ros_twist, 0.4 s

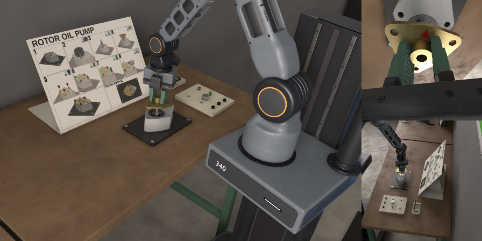R 116 -394 118, 0 0 -100, -53 85 0, 26. Base. Camera 832 405 737, -61 -58 -55, -74 66 11

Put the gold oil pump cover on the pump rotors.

twist: {linear: {x: 0.000, y: 0.001, z: -0.011}, angular: {x: 0.00, y: 0.00, z: 0.00}}
gripper: {position: 0.000}
cmd_vel: {linear: {x: 0.000, y: 0.000}, angular: {z: 0.000}}
